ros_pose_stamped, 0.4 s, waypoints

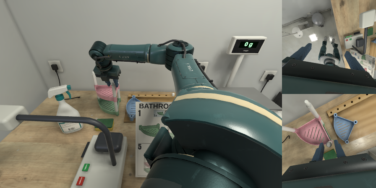R 510 -501 225, 13 -36 -92, -95 -33 -1, 34. L 403 106 516, 0 0 -100, 0 -100 0, 110. Base. Head -58 34. Camera 76 -75 566, 43 -70 -57, -85 -52 0
right_pose: {position: {x: 0.5098, y: -0.5006, z: 0.2247}, orientation: {x: 0.797, y: -0.570, z: 0.164, w: 0.112}}
right_gripper: {position: 0.0337}
left_pose: {position: {x: 0.4030, y: 0.1060, z: 0.5163}, orientation: {x: 1.000, y: 0.000, z: 0.000, w: 0.000}}
left_gripper: {position: 0.1100}
base: {forward: 0.0000, left: 0.0000, turn_left: 0.000}
head: {pan: -1.020, tilt: 0.601}

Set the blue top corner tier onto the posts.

right_pose: {position: {x: 0.4733, y: -0.4851, z: 0.2545}, orientation: {x: 0.766, y: -0.609, z: 0.161, w: 0.129}}
right_gripper: {position: 0.0231}
left_pose: {position: {x: 0.4028, y: 0.1062, z: 0.5163}, orientation: {x: 1.000, y: 0.000, z: 0.000, w: 0.000}}
head: {pan: -1.018, tilt: 0.601}
